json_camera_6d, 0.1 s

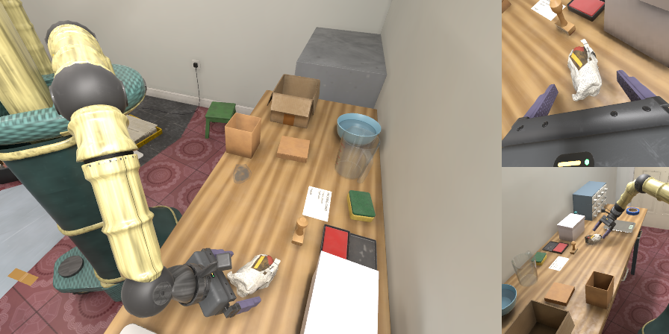R -24 247 557, 61 25 76, 52 59 -61, 110. Camera 619, 3 -73 -68
{"arm": {"position": [-0.024, 0.247, 0.557], "rotation": [0.600, -0.768, -0.226, 0.524, 0.590, -0.615], "gripper": 0.110}}

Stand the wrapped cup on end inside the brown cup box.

{"arm": {"position": [-0.013, 0.261, 0.583], "rotation": [0.541, -0.790, -0.289, 0.524, 0.585, -0.619], "gripper": 0.105}}
